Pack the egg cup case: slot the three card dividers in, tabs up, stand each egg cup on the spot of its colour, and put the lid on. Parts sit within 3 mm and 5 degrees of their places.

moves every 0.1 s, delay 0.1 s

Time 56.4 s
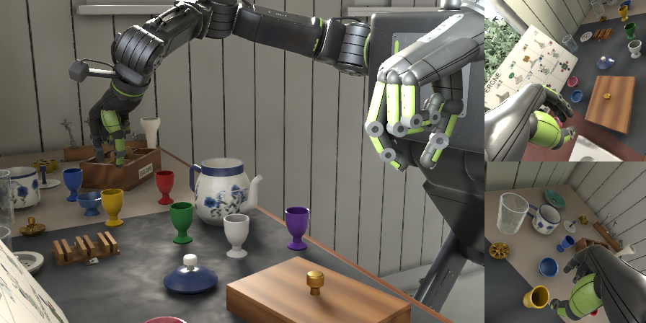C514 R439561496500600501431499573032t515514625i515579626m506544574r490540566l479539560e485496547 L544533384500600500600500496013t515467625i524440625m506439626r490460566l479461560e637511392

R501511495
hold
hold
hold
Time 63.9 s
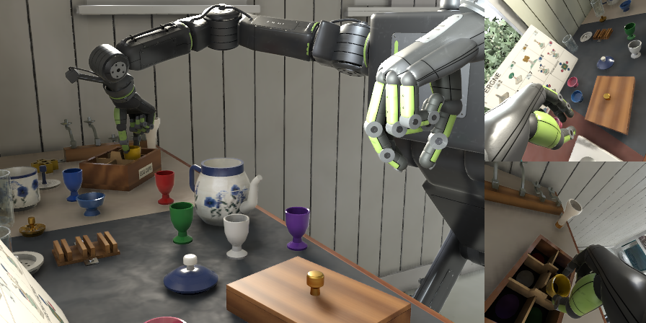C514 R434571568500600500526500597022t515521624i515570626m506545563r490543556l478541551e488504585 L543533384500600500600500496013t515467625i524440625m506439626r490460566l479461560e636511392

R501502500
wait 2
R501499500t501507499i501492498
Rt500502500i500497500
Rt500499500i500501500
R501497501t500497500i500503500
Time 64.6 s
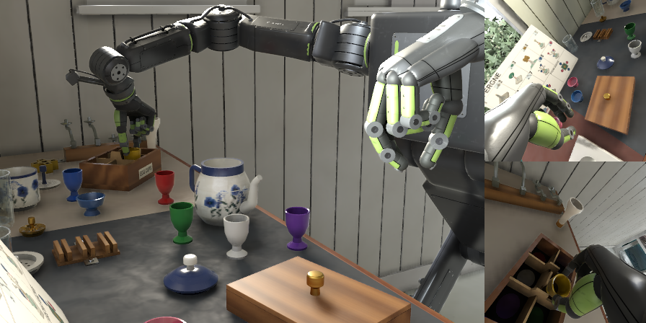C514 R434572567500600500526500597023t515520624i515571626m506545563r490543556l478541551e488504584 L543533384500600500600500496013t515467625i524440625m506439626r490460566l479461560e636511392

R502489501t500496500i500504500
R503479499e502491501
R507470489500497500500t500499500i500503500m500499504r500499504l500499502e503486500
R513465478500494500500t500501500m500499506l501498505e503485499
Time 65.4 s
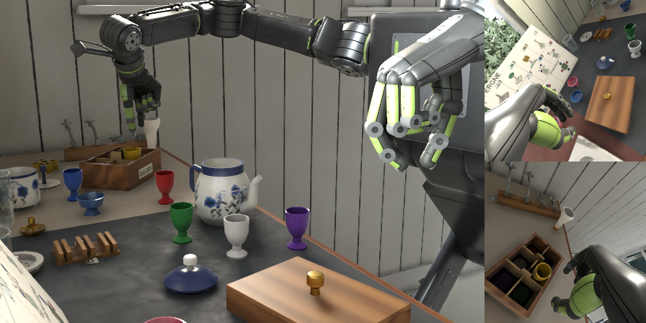C514 R440555556500600500510500599028t515517624i515577626m506544570r490540561l478540556e490496585 L544533384500600500600500496013t515467625i524440625m506439626r490460566l479461560e636511392

R518491469500482500500m500500502
R518493469500481500500m500500501r500500501l500500502
R518496469500481500500r500500501e499491490
R518497469499482500500e499490488
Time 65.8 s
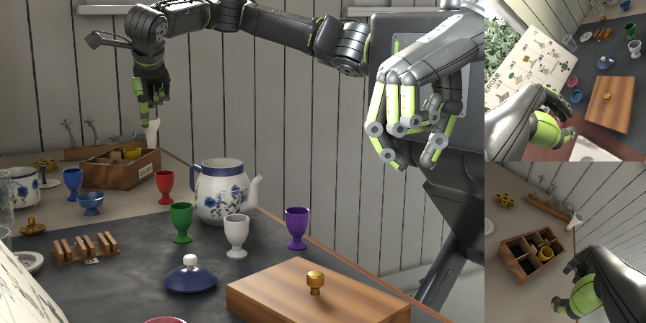C514 R447551544500600500486500599027t515518624i515576626m506543574r490540565l478540557e490494583 L544533384500600500600500496013t515467625i524440625m506439626r490460566l479461560e636511392

R518498469500482500500l501500501
R518499469500481500500
R519499469500482499500l501499501
R519499469499482499500
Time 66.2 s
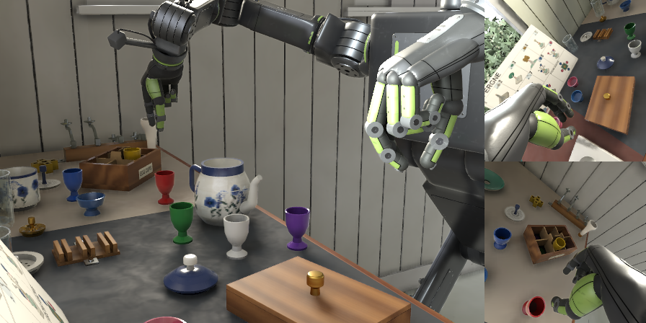C514 R456551529500600500455500590027t515518624i515576626m506543574r490540566l479540559e489490578 L544533384500600500600500496013t515467625i524440625m506439626r490460566l479461560e636511392

R518499469499482500500
R518499469500481500500e499492482
R518499469500481500500e500491481
R518499469500482500500e499494481
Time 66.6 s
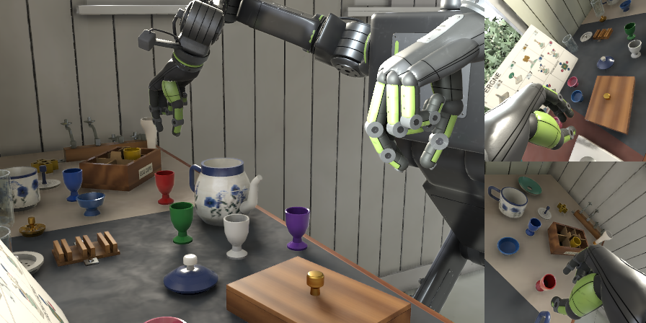C514 R464551515500600500432500574027t515518624i515576626m506543574r490540566l479539560e489488571 L544533384500600500600500496013t515467625i524440625m506439626r490460566l479461560e636511392

R518499469499482500500e499495481
R518499469499481500500
R518499470500482500500
R518499469500482500500
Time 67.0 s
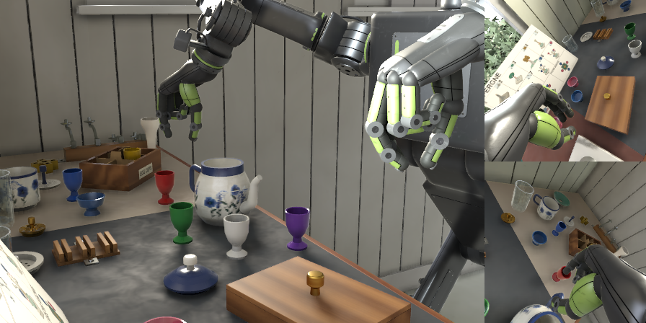C514 R472551501500600500415500552027t515518624i515576626m506543574r490540566l479539560e489485562 L544533384500600500600500496013t515467625i524440625m506439626r490460566l479461560e637511392

R518499469500482500500
R518499470499481500500e503495481
R518499470499481500500
R517500470500482500500
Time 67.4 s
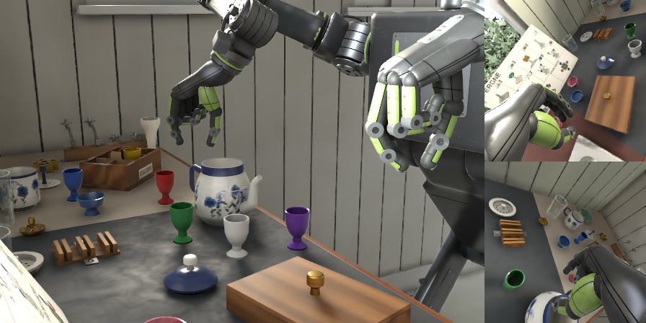C514 R480551487500600500404500527027t515518624i515576626m506543574r490540566l479539560e489484553 L544533384500600500600500496013t515467625i524440625m506439626r490460566l479461560e637511392

R517501469500482500500
R518502469499482500500
R518505469499482500500
R518509469500482500500e503503478
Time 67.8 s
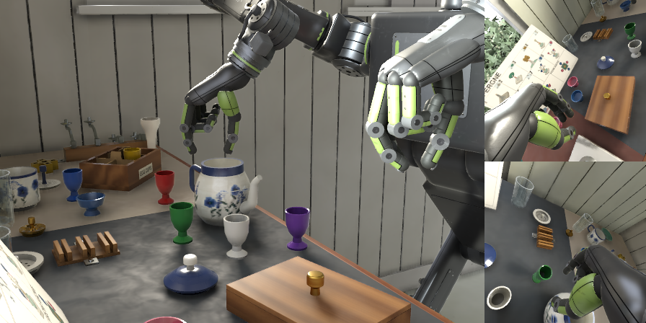C514 R488551473500600500400500499027t515518624i515576626m506543574r490540566l479539560e490484545 L544533384500600500600500496013t515467625i524440625m506439626r490460566l479461560e637511392

R519516468500485500500e504506473
R518523468499489500500e504512469
R513526478499493500500e502515475
R506524490e500514484
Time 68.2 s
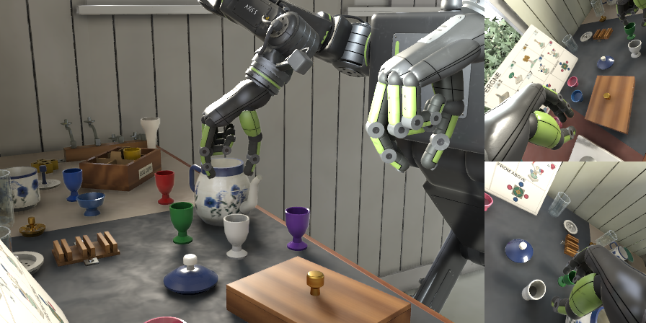C514 R496558459500600501403500477027t515518624i515576626m506543574r490540566l479539560e492487533 L544533384500600500600500496013t515467625i524440625m506439626r490460566l479461560e637512392

R502515498
hold
hold
hold
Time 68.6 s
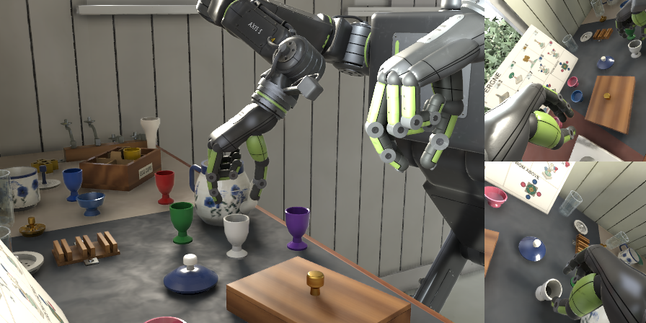C514 R498566456500600500403500474027t515518624i515576626m506543574r490540566l479539560e492490529 L544533384500600500600500496013t515467625i524440625m506439626r490460566l479461560e636511392

hold
hold
hold
R499499502
R499499502
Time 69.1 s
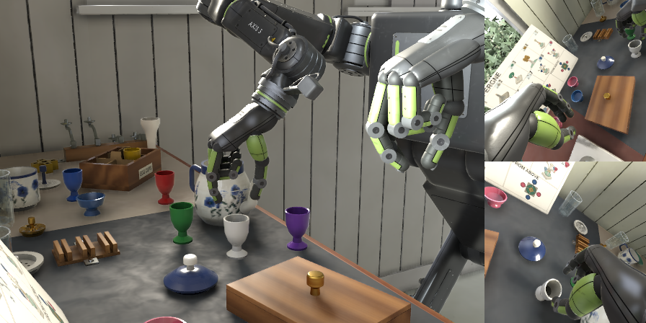C514 R498566456500600500403500474027t515518624i515576626m506543574r490540566l479539560e492490529 L544533384500600500600500496013t515467625i524440625m506439626r490460566l479461560e637511392

hold
hold
R500507502t500497500i500503500
R501515503
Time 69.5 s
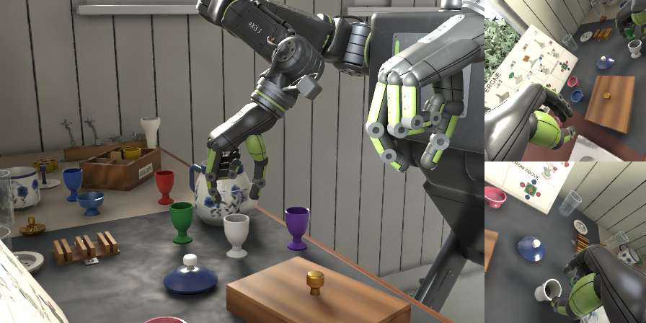C514 R497566456500600500403500474027t515517624i515576626m506543574r490540566l479539560e492490529 L544533384500600500600500496013t515467625i524440625m506439626r490460566l479461560e637511392

R501517503
R500514502
R500510501
R501507501
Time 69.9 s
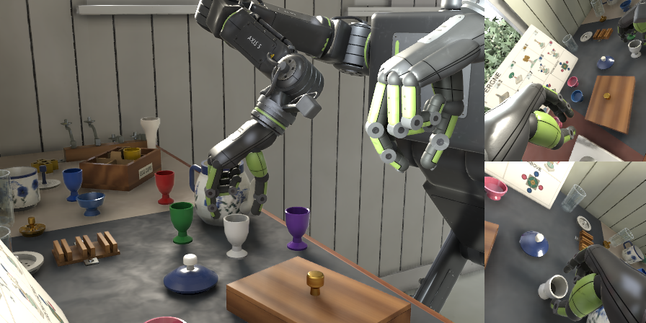C514 R497573456500600500403500474031t515515624i515579626m506544574r490540566l479539560e491494528 L544533384500600500600500496013t515467625i524440625m506439626r490460566l479461560e637511392

R501504501
hold
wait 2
Rt500506500i500494500
hold
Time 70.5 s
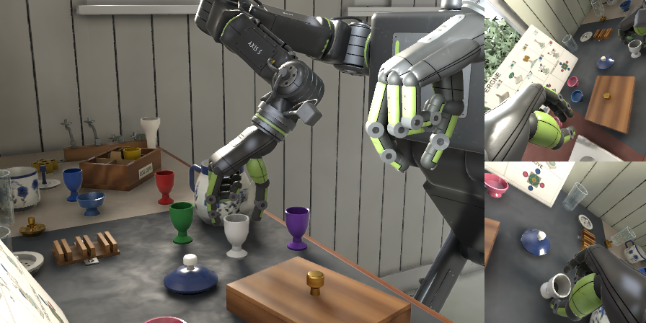C514 R498575456500600500403500474031t515515624i515579626m506544574r490540566l479539560e491496527 L544533384500600500600500496013t515467625i524440625m506439626r490460566l479461560e637511392

Rt500505500i500494500
Rt500504500i500494500
Rt500504500i500494500
Rt500501499i500497499
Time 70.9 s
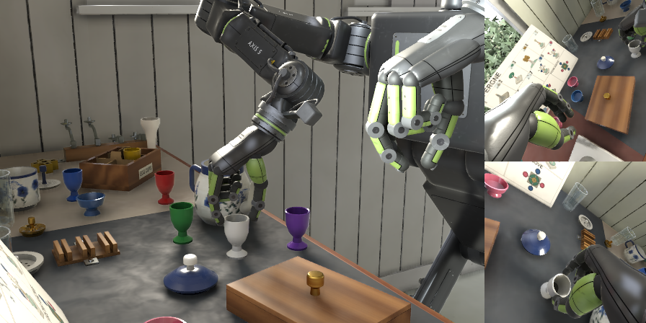C514 R498575456500600500403500474023t515520624i515572626m506544574r490540566l479539560e491496527 L544533384500600500600500496013t515467625i524440625m506439626r490460566l479461560e637511392

Rt501505499i501493498m500500499r500500498l500501499
Rt500509499i501491498m500500497r500500497l500500497
R500496502t501509499r500500497l501500497
R500492502t501510498m500500497r500500497l501500497
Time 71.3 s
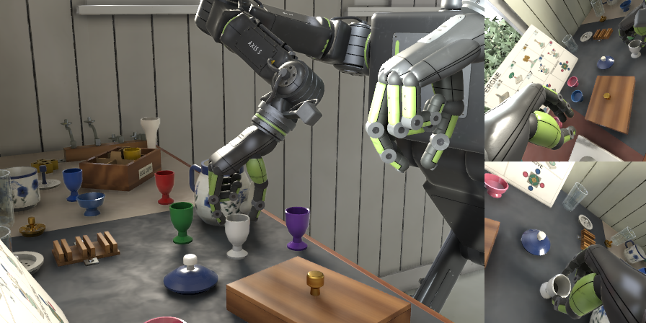C514 R498575456500600500403500474021t515520624i515570625m506544573r490540565l479539558e491496527 L544533384500600500600500496013t515467625i524440625m506439626r490460566l479461560e637511392

R500487501m500500497r500500497e503491500
R500483501i501491498m500500497r500500497l500500498
R500481501
R500481502t500508499m500500497r500500497l500500498
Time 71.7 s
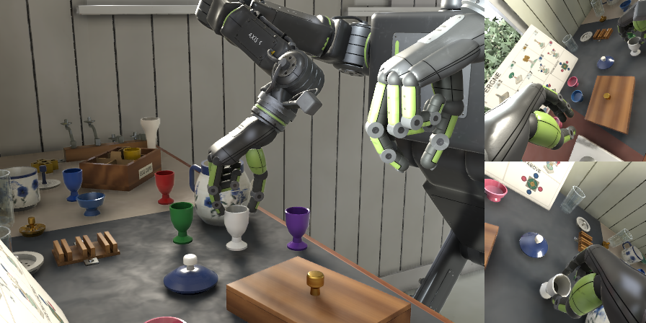C514 R497570456500600500403500474021t515521624i515570625m506544569r490540561l479539555e491493528 L544533384500600500600500496013t515467625i524440625m506439626r490460566l479461560e637511392

R501486502
Rm500500497r500501498l500501498
R500498501
Rt500509498m500501498r500501499l500501499
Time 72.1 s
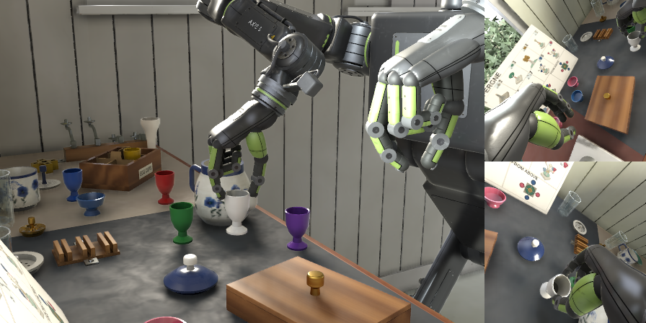C514 R498564457500600500403500474021t515521624i515570625m506544565r490540558l479540553e492490530 L544533384500600500600500496013t515467625i524440625m506439626r490460566l479461560e637511392

hold
R498492504m500501499r499501499l500501499
R495479509500499500500
R492466515500497500500
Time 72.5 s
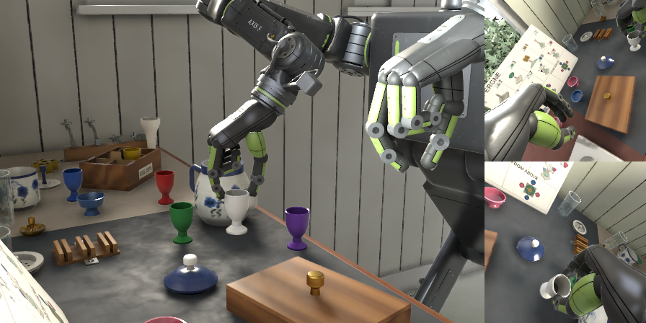C514 R497564457500600500403500474022t515521624i515570625m506545563r490541557l478541552e492490530 L544533384500600500600500496013t515467625i524440625m506439626r490460566l479461560e637511392

R490458519500495500500t501509499r500501499e500480532
R487456523500492500500e500481540
R484458528500489500500e499487547
R479464533500489499500
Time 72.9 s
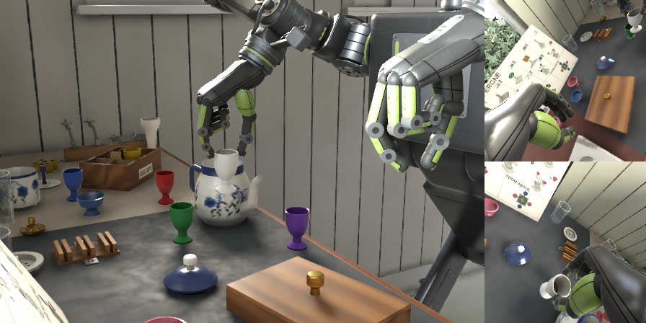C514 R493550463500600500405500469022t515521624i515570625m506545563r490542556l478541551e491482544 L544533384500600500600500496013t515467625i524440625m506439626r490460566l479461560e637512392

R476472538500489499500
R474481542501488500500
R472488544501488500500
R472494545501489500500e506519553
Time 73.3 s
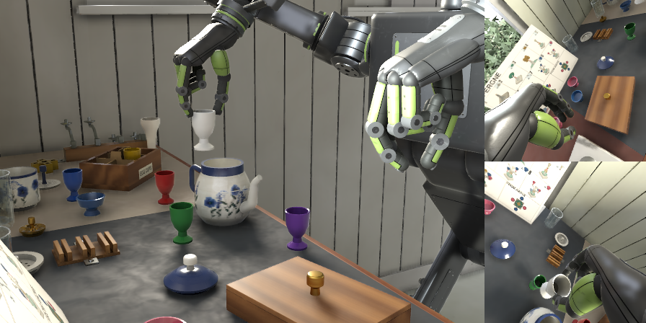C514 R482535479501600500413501451022t515521624i515570625m506545563r490542556l478541551e490483568 L544533384500600500600500496013t515467625i524440625m506439626r490460566l479461560e636511392

R472497545500489500500e509521551
R472499545500488500500e511524546
R472500545501488500500
R472500545501489500500
